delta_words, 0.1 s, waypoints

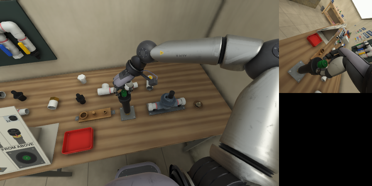R -66 421 290, 0 100 0, -97 0 -25, 20, tips 14 16 104, 15 62 106, 6 36 60, -8 34 53. Base. Head -9 55. Camera 623, 0 82 57, 100 0 0

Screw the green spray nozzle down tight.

R right 0 ccw 44 open 1t499500500i498500499m500501502r500500502 B500500500 E501498
